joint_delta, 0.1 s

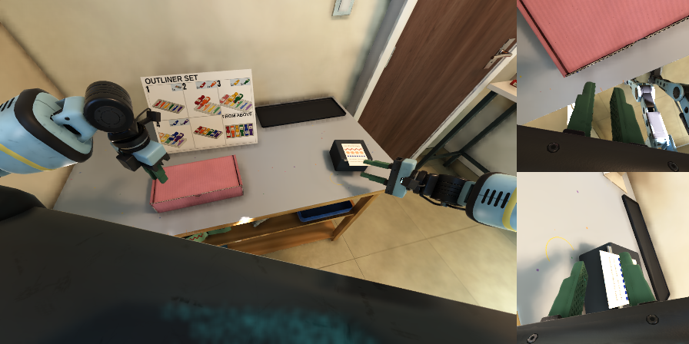R joints 99 47 -129 73 -146 -36 -22, 596 -257 100, 50 79 -36, 47 10 88, 36. L joints 69 71 -53 125 83 -99 38, 362 341 191, 1 -1 -100, -22 -97 0, 18. Torso joints 493. Base. Head 12 51. Camera 121 16 590, 61 13 -78, 21 -98 0

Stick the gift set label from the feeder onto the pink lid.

R498500501494500496500500 B500500500 E499500
